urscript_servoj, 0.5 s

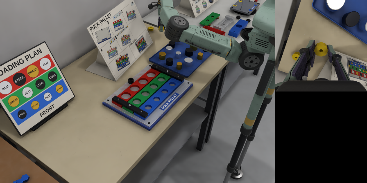R joints -31 104 84 82 77 97 -83, 787 -115 86, 1 0 -100, -50 87 -1, 30. Torso joints 618. Base. Camera -58 1260 985, 45 -61 -66, -80 -60 1
servoj([-0.5404, 1.8181, 1.4726, 1.4358, 1.3396, 1.6910, -1.4470])
rq_move(190)
set_torso([0.618])
set_base([0.000, 0.000, 0.0000])

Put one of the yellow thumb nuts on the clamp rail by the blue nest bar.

servoj([-0.8547, 1.8428, 1.4188, 1.6539, 1.2844, 1.6969, -1.8318])
rq_move(211)
